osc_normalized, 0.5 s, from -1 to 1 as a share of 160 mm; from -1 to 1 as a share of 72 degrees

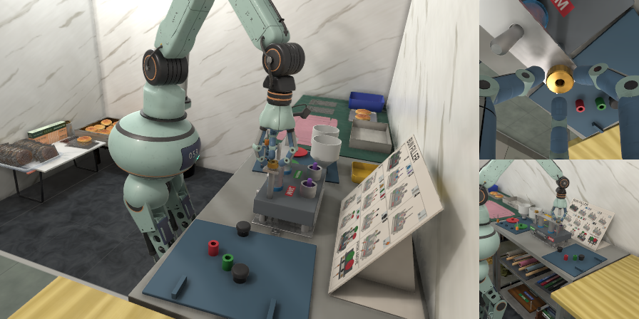R 441 -226 201, 0 0 -100, 33 -95 0, 33, tips 0 -25 146, 22 12 146, -21 12 146. Base. Camera 604 -993 543, -29 87 -41, 94 34 5

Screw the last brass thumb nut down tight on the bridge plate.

[0.002, -0.003, 0.002, 0.000, -0.001, 0.800, 0.52, 0.000, 0.000, 0.000, 0.000, 0.000, 0.000, 0.000, 0.000, 0.000, 0.000, 0.000, 0.000]
